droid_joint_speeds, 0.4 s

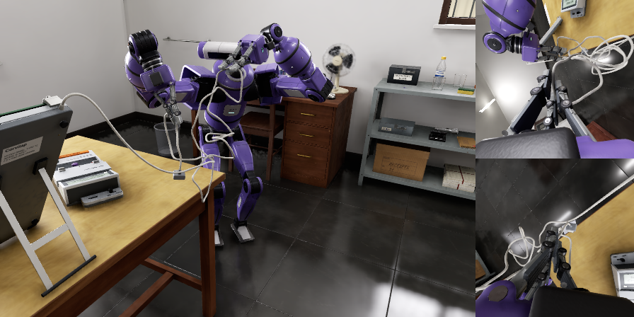R joints 120 70 -23 54 78 -112 20, 755 -366 1052, 29 31 -90, -10 -93 -35, 0. L joints 128 46 -35 98 -105 70 113, 657 -163 1188, 48 -78 -40, -21 34 -92, 4. Torso joints 218. Camera 1815 -474 1376, -88 26 -40, 28 96 1

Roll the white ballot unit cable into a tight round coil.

[-0.05, -0.11, 0.17, -0.06, -0.20, -0.07, -0.06, 1.00, -0.08, -0.06, 0.07, -0.02, -0.04, 0.05, -0.05, 0.95, 0.027]
